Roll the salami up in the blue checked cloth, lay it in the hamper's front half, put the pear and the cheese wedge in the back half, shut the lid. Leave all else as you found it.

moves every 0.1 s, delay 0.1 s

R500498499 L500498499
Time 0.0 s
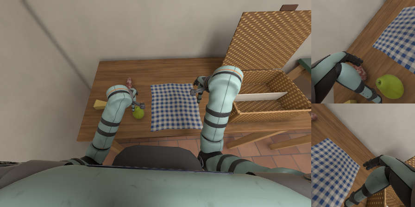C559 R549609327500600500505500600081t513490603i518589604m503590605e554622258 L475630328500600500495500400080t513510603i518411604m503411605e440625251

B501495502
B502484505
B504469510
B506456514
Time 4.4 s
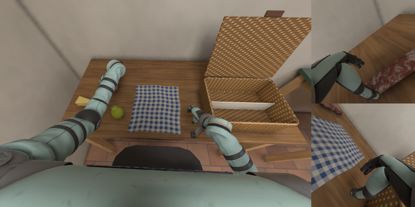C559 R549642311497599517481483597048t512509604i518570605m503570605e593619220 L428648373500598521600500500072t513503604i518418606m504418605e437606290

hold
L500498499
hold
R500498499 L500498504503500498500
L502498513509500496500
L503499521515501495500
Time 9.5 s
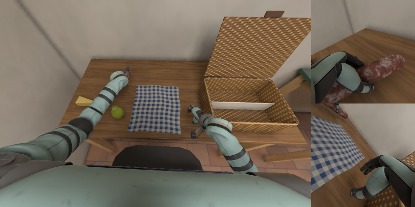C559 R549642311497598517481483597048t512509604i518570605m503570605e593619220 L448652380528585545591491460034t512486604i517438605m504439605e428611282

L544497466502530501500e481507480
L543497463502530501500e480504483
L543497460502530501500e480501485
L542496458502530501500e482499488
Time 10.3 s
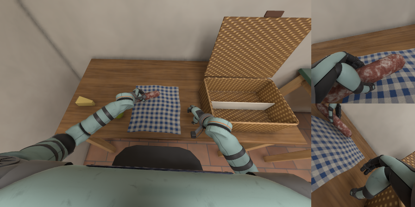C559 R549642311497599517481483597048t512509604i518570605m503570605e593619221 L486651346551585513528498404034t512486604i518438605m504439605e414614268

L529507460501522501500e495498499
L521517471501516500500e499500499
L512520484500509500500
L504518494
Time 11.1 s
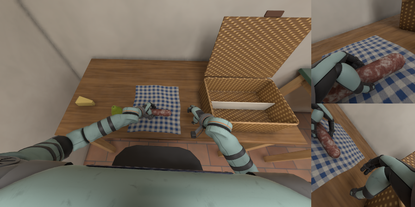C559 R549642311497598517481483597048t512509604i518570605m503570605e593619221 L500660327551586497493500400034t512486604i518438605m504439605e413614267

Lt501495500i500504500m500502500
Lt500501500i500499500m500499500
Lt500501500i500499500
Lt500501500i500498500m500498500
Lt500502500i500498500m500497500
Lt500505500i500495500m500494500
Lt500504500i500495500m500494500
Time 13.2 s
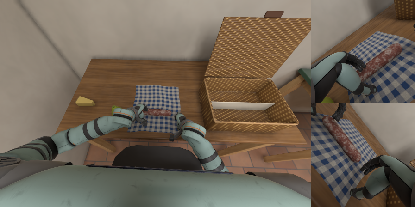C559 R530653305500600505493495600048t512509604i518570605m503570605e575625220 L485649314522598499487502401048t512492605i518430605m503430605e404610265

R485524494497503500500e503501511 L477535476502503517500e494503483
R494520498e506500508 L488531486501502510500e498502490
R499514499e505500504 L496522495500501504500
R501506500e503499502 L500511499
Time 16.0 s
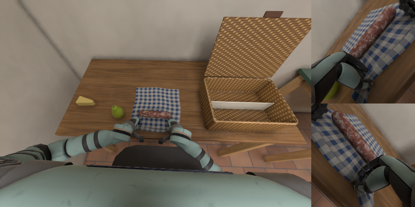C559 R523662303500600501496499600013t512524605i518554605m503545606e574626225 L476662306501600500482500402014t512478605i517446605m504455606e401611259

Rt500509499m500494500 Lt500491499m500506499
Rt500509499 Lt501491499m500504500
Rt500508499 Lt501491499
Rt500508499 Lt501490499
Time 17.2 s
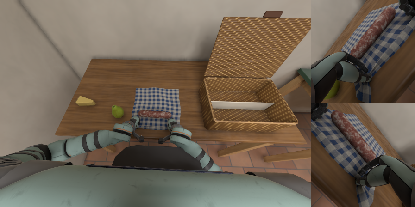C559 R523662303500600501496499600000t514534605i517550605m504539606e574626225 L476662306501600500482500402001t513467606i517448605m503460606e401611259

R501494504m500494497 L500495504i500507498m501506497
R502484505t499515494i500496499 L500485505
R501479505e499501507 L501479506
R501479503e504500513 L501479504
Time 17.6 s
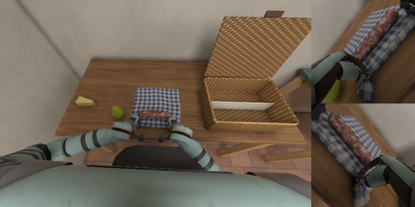C559 R523658303500600500497499600000t515538604i517551604m502538605e573626224 L476658307501600500483500402000t515462605i518450604m503461606e401611258

R501486501t499512495e504500510 L501486502
R501494500 L500494500
hold
hold
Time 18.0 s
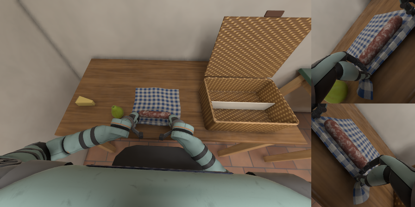C559 R523653304500600501496499600000t515541603i518552605m503535604e574626228 L476654308501600500483500402000t515461605i518450605m503461606e401610260

R500499500m501499499
R501495505 L501495505
R502487516499500500500e499500520 L502487516
R502483526e501499532 L503482525500500501500
R503484531e504496538 L503483530
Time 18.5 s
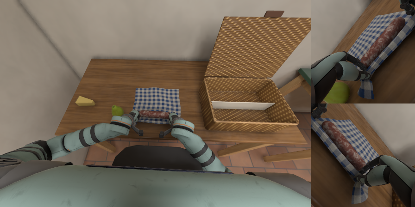C559 R523651308500600500496500600000t516541603i518552605m504536604e574626232 L476651311501600500483501402000t515461605i518450605m503461606e402610263

R503488533e506494539 L502487533
R503493534e503494535 L502493534
R503498534e500494530 L503498534
R503503533e500493527 L503502533
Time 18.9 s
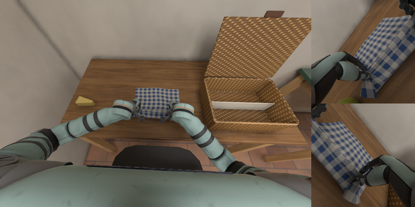C559 R524647322500600499496501600000t516541603i518552605m504536604e575624248 L477647325500600500483500402000t515461605i518450605m503461606e405607272

R503508530e501492524 L502508530
R503513527e502493520 L502513527
R503516521e500495514 L502516521
R502518515e497498507 L501517515
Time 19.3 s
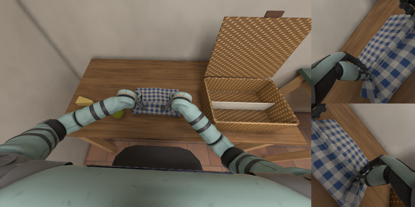C559 R525650336500600499496501600000t516541603i518552605m504536604e575621258 L478650339500600500483500402000t515461605i518450605m503461606e409605279

R501518510 L500517511
R501517507 L500517507
R501513505 L500513505
hold
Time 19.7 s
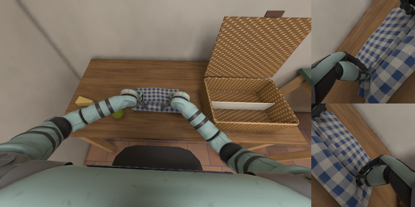C559 R526659341500600499496501600000t516541603i518552605m504536604e574620261 L478659345500600500483500402000t515461605i518450605m503461606e412605281

hold
hold
L500499499
hold
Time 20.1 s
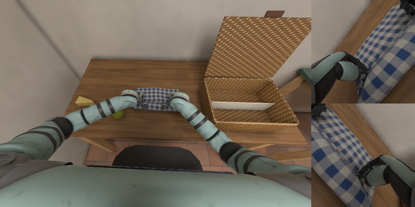C559 R526660342500600500496500600000t516541603i518552605m504536604e574620262 L478660346500600500483500402000t515461605i518450605m503461606e413605281

hold
R501499499
hold
hold
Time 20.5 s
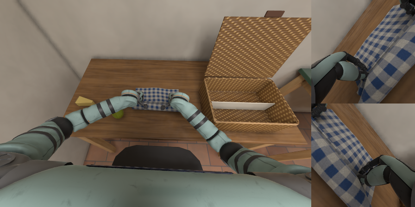C559 R526660342500600500496500600000t516541603i518552605m504536604e575620262 L478660346500600500483500402000t515461605i518449605m503461606e413606281

hold
Rt498504497i500494498m499502499 Lt499492497i500505499m501501498
Rt497493500i500499499m499511501 Lt498505500i500499500m501492500
Rt497484501i500503500m500515501 Lt498514500i500496501m500486501
Rt497482502m500518502 Lt497517500i500495501m501486500
Rt497483501i500504501m500514501 Lt498514499i500496500m500489499
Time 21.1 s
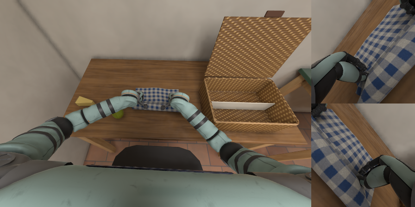C559 R526660342500600500496500600000t515536603i518552605m503544604e575620262 L478660346500600500483500402001t514465605i518448605m503454606e413606281

Rt499491500i500502500m500507500 Lt499507500m500495500
Rt500498500m500501500 Lt500502500m500498500
R500497499t500502500m500499500 L501497499
R500485501 L501485501
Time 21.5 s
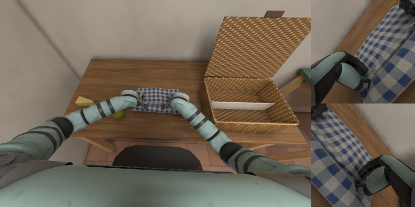C559 R526660342500600500496500600023t512521604i518556605m503556605e575620262 L478660346500600500483500402021t512478605i518444605m503444606e413606281

R502472503 L502470501501499499500
R513463503502498500500 L513467489505497495500e497501497
R527459503504496500500 L525471474511495490500
R541466504506495500500e536491498 L535482463515494487500
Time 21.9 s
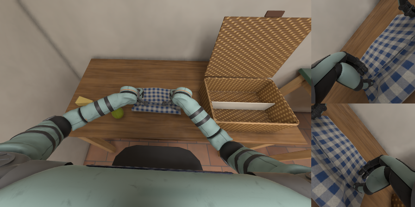C559 R528650343500600501495499600020t512523604i518556605m503556605e576619262 L481651344503600503485504401020t513477605i518444605m503444605e412605281

R551475504507494501500 L540494457517492484500
R552481504507493501500 L541501457518492483500
R548484505507494500500 L539503459517493484500e523525459
R537487504506495500500 L530502468513495488500e519516470
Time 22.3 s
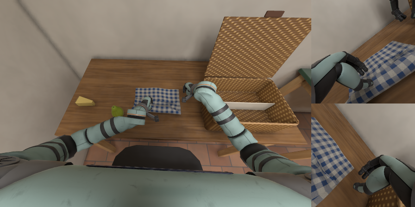C559 R548638346498599511486489598020t512523604i518556605m503556605e594614260 L497647329523593529499530404020t513477605i518444605m503444605e418617265

R524491503504497501500 L520501478509497492500e515510480
R511495502 L510500488505498495500
R503498500
R499498500500500499500
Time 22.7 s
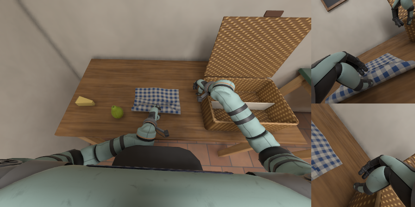C559 R560635348496599517481483597020t512523604i518556605m503556605e603610257 L507647320533584543510543410020t513477605i518444605m503444605e424622255

R499498499 L499499499
hold
Lt510495500i500491501m500497501
Lt531482494i501473500m500480504
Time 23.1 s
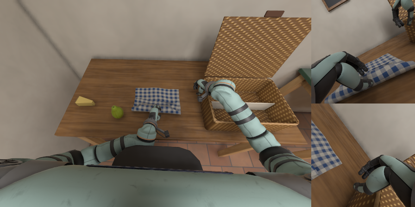C559 R560635348497599517481483597020t512523604i518556605m503556605e603610256 L507647319533584543510543410020t513477605i518444605m503444605e424622255

Lt541466482i503449487m500454499
Lt532455469i504450479m500441486
Lt505451463i503467480m500450478
Li502484487
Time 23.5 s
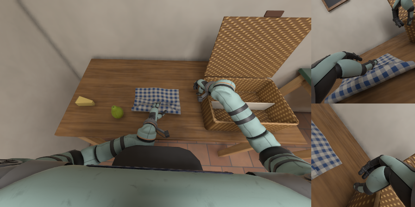C559 R560635348497599517481483597020t512523604i518556605m503556605e603610257 L507647319533584543510543410036t555447590i521397596m503400606e424622255

Lt490483487i501493493m500489490
Lt493494496i500496496m500496496
Rt500497500i500503500m500503500 L500500499t496498499m500498497
Rt500491500i500508500m500509500 L501514496i500499499
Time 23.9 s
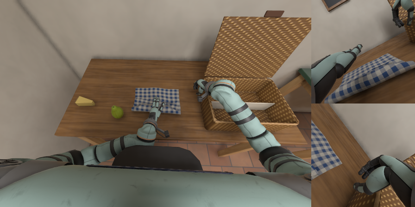C559 R560635348497599517481483597020t512523604i518556605m503556605e603610256 L507647319533584543510543410025t549414563i522380582m503372587e424622255

Rt500486500i500513500m500514500 L501531493500501500500
Rt500483500i500516500m500517500 L501538493e502501499
Rt500482500i500518500m500517500 L501536496e504500502
Rt500485500i500514500m500514500 L501527505
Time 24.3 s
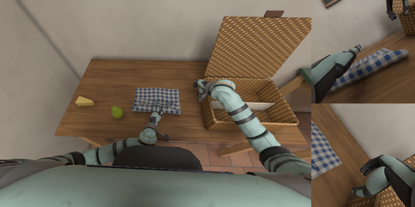C559 R560635348497599517481483597046t512510605i518569605m503569605e603610257 L508659318533584543509543410025t546413563i522379581m503371585e425623254

L501516515
L501508525
L502504533
L502502537m499503503e509493528
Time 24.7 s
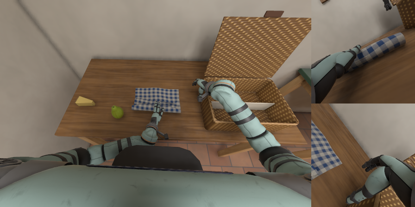C559 R560635348497599517481483597075t512495605i518583605m503583605e603610257 L509668324533584543509543410026t546413563i522379581m504369583e429623258

L502501538m499502503e509491529
L502500538e511491526
L502500537m499502503e513490525
L502500537m499503504e514488525
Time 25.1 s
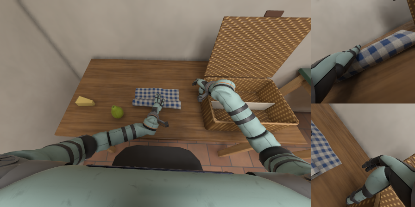C559 R560635348497599517481483597075t512495604i518583605m503583605e603610257 L510668341533584543509543410026t547413562i522379581m504370584e434619270

L502499537t501500500
L502500535t500499500m500501501
L502501533m500499499
L501500528
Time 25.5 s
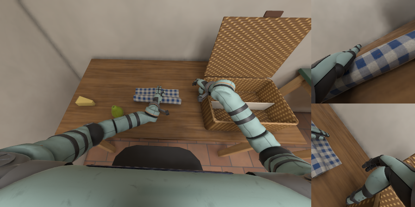C559 R560635348497599517481483597075t512495604i518583605m503583605e603610257 L511668357533584543509543410024t548413562i522379581m503372587e440614281

L500498522t498499501
L499487510501500499500m500500499
L498475496m500499499e484498502
L498474477t501500500m500500499e475505492
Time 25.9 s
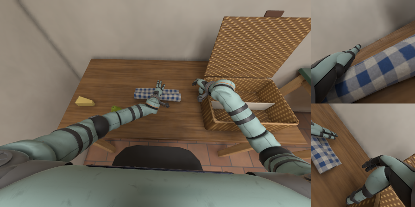C559 R560635348497599517481483597075t512495604i518583605m503583605e603610256 L512665366533584542509542410024t547413562i522379581m503371586e444610285

L496482459t501500500e474513479
L495490450e477516471
L496497449t499500500e482515469
L497504458
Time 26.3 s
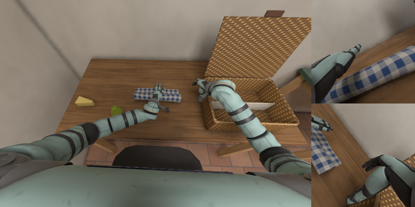C559 R560634348497599517481483597075t512495604i518583605m503583605e603610256 L511658351534584543509543410024t547413562i522379581m503371585e433615278

L498508470
L499506484
R499499500 L499502494
hold
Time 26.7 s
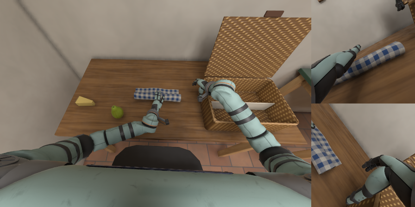C559 R560635348497599517481483597075t512495604i518583605m503583605e603610257 L510660338534584543509543410024t546413562i522379581m503371585e430619269

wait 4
R499498499
hold
hold
R499499499 L500507502
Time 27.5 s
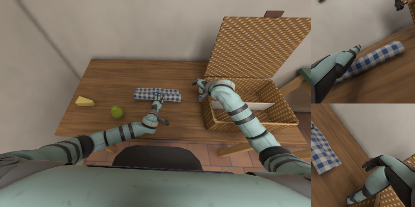C559 R560635348497599517481483597075t512495604i518583605m503583605e603610256 L510660338534584543509543410025t546413562i522379581m503371585e430619268

L501516506
L502516513
L502512521500501500500e511494517
L502507529e513490522
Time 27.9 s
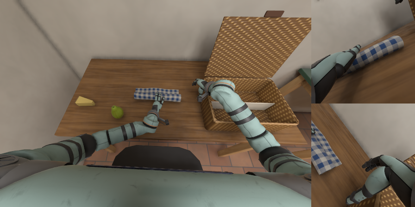C559 R560635348497599517481483597075t512495604i518583605m503583605e603610256 L510666341534584543509543410025t546413562i522379581m503371585e433619270

L502504534e516489523
L502502536m500502504e519487523
L502501536m499503504e521486523
L502501535m499504506e523485522
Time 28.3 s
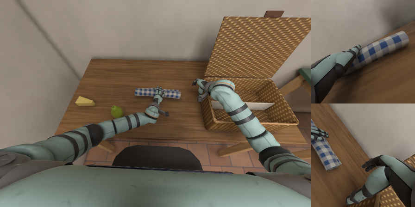C559 R560635348497599517481483597075t512495604i518583605m503583605e603610257 L512668356534583544508544410026t546413562i523379581m504368582e440614280

L502502533m499505506e525485519
L502501527e523487515
L501500520m499503504
L500500511
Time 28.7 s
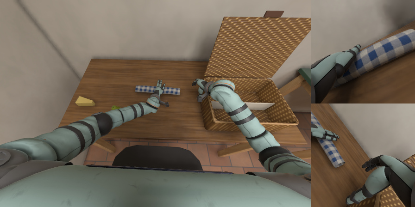C559 R560635348497599517481483597075t512495604i518583605m503583605e603610257 L513668370534584543508543410024t547413562i523379581m504372587e449608289

L499500503m500499499
L499492500m500498497
L499483499
L499479499m500497497
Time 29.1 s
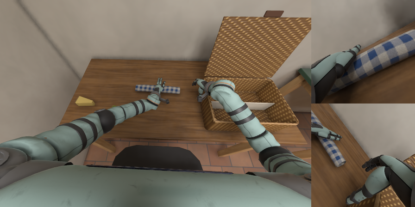C559 R560635348497599517481483597075t512495604i518583605m503583605e603610257 L513667373533584543508543410024t547413562i523379581m503373588e451606290

L499481498m500498497
L500488498m500498497
hold
L499498499
